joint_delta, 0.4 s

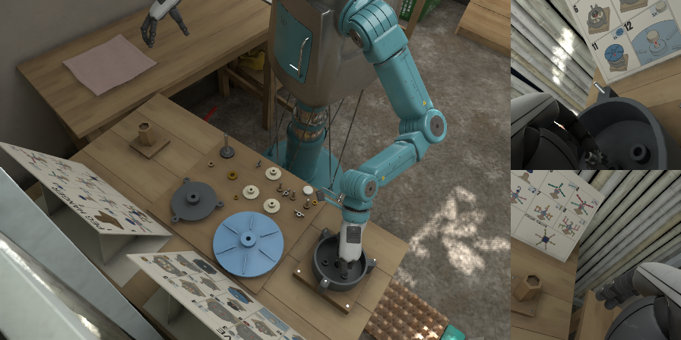R joints 123 44 -110 124 68 -72 84, 475 -158 311, 0 0 -100, 100 0 0, 96, tips 15 -12 123, 21 106 124, 4 106 125. L joints -19 42 29 105 16 -69 54, 337 614 66, 5 5 -100, -51 -86 -7, 4, tips 18 -32 107, 18 -59 108, 6 -44 63. Torso joints 333. Camera 709 821 973, -28 -51 -81, -88 48 1

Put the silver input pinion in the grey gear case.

L503492493487494518500496t500496498i501506497m500500500
